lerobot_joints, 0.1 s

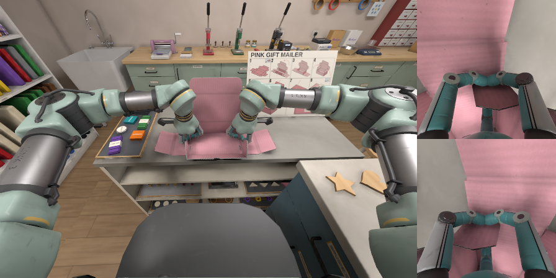R joints 98 33 -99 105 -128 94 75, 544 -135 864, 27 1 -96, -84 49 -23, 1, tips 0 -9 130, 5 1 130, -10 5 132. L joints 93 26 -91 103 -136 104 76, 540 82 866, 27 0 -96, 83 52 23, 0, tips 0 7 131, 5 -2 131, -11 -4 133. Torso joints 255. Base. Head 0 45. Camera 105 0 1293, 71 0 -71, 0 -100 0
{"right_j1.pos": 97.9, "right_j2.pos": 32.9, "right_j3.pos": -98.8, "right_j4.pos": 105.1, "right_j5.pos": -128.1, "right_j6.pos": 94.0, "right_j7.pos": 74.7, "right_grip.pos": 1, "right_thumb_x.pos": 0.0, "right_thumb_y.pos": -8.8, "right_thumb_z.pos": 129.9, "right_index_x.pos": 5.5, "right_index_y.pos": 0.8, "right_index_z.pos": 130.0, "right_middle_x.pos": -9.6, "right_middle_y.pos": 5.0, "right_middle_z.pos": 131.6, "left_j1.pos": 92.7, "left_j2.pos": 25.5, "left_j3.pos": -91.1, "left_j4.pos": 102.7, "left_j5.pos": -135.7, "left_j6.pos": 104.1, "left_j7.pos": 76.1, "left_grip.pos": 0, "left_thumb_x.pos": 0.0, "left_thumb_y.pos": 7.4, "left_thumb_z.pos": 130.6, "left_index_x.pos": 5.4, "left_index_y.pos": -1.8, "left_index_z.pos": 130.6, "left_middle_x.pos": -10.5, "left_middle_y.pos": -4.3, "left_middle_z.pos": 132.6, "t1.pos": 254.7, "forward.pos": 0.0, "left.pos": 0.0, "turn_left.pos": 0.0, "pan.pos": 0.0, "tilt.pos": 45.0}

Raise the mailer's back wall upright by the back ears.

{"right_j1.pos": 97.6, "right_j2.pos": 32.8, "right_j3.pos": -98.8, "right_j4.pos": 104.8, "right_j5.pos": -127.6, "right_j6.pos": 93.9, "right_j7.pos": 74.3, "right_grip.pos": 0, "right_thumb_x.pos": 0.0, "right_thumb_y.pos": 2.2, "right_thumb_z.pos": 122.5, "right_index_x.pos": -9.9, "right_index_y.pos": -5.2, "right_index_z.pos": 116.5, "right_middle_x.pos": 8.8, "right_middle_y.pos": -4.4, "right_middle_z.pos": 116.6, "left_j1.pos": 92.4, "left_j2.pos": 25.3, "left_j3.pos": -91.3, "left_j4.pos": 102.4, "left_j5.pos": -135.5, "left_j6.pos": 104.0, "left_j7.pos": 75.8, "left_grip.pos": 3, "left_thumb_x.pos": 0.0, "left_thumb_y.pos": -5.0, "left_thumb_z.pos": 121.8, "left_index_x.pos": -10.4, "left_index_y.pos": 5.9, "left_index_z.pos": 115.9, "left_middle_x.pos": 10.8, "left_middle_y.pos": 6.1, "left_middle_z.pos": 115.2, "t1.pos": 254.7, "forward.pos": 0.4, "left.pos": 0.0, "turn_left.pos": 0.0, "pan.pos": -0.1, "tilt.pos": 45.0}
